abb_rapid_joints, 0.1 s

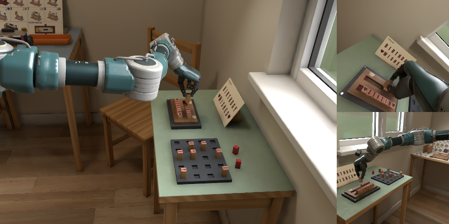R joints 78 33 -85 72 44 -80 84, 702 -202 99, -1 0 -100, 77 -64 -1, 4, tips 15 33 124, 16 59 126, 6 45 63, -10 43 56, -22 41 51. Torso joints 669. Base. Camera -125 -894 687, 61 59 -53, 71 -71 3
MoveAbsJ [77.6,32.6,-85.0,72.0,43.7,-79.8,84.3], vmax, fine, tool0;
g_MoveTo 3.7;
Set_thumb [14.9,33.4,124.2];
Set_index [16.2,59.5,126.1];
Set_middle [6.5,44.9,62.9];
Set_ring [-10.1,42.6,56.1];
Set_little [-21.8,41.4,50.9];
Set_torso [669.0];
Set_base [0.0,0.0,0.0];

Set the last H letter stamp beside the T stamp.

MoveAbsJ [75.8,30.2,-85.3,68.8,42.2,-77.7,85.1], vmax, fine, tool0;
g_MoveTo 0.0;
Set_thumb [15.7,42.4,122.0];
Set_index [16.7,50.3,123.4];
Set_middle [6.4,45.0,63.5];
Set_ring [-10.6,42.1,56.6];
Set_little [-21.2,40.8,51.1];
Set_base [0.1,0.0,0.0];
